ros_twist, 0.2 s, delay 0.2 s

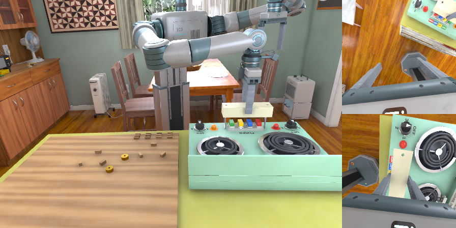R 646 -55 155, 0 -1 -100, 84 -54 0, 55. L 459 264 329, 0 0 -100, 0 -100 0, 128. Base. Camera 1249 -692 507, -82 41 -40, 47 88 -5

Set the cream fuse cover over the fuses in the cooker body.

right_twist: {linear: {x: 0.000, y: 0.000, z: -0.057}, angular: {x: 0.00, y: 0.00, z: 0.00}}
right_gripper: {position: 0.045}
left_twist: {linear: {x: 0.000, y: 0.000, z: 0.000}, angular: {x: 0.00, y: 0.00, z: 0.00}}
left_gripper: {position: 0.128}
cmd_vel: {linear: {x: 0.000, y: 0.000}, angular: {z: 0.00}}
